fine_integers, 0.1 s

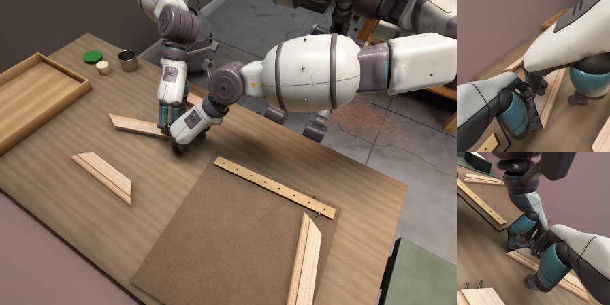R 725 -223 37, 11 3 -99, 94 32 12, 52, tips 21 22 153, 30 94 155, 6 94 154. L 751 -158 5, -18 -11 -98, -91 39 12, 0, tips 25 -49 133, 29 -66 136, 8 -57 78. Base. Camera 1097 162 640, -49 -27 -83, -53 85 3
72479,-22291,3658,17840,24935,1417,5191,2129,2163,15326,2957,9363,15454,614,9426,15444,75051,-15751,520,16221,-24397,-122,0,2499,-4901,13350,2911,-6560,13578,850,-5658,7801,0,0,0

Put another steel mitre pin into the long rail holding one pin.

72175,-22625,566,18201,25342,372,5070,2139,2150,15328,2953,9164,15463,662,9399,15643,75283,-15985,223,16199,-24370,-156,58,2699,-6101,12650,3011,-5460,12878,850,-5558,7901,-2,-1,-2
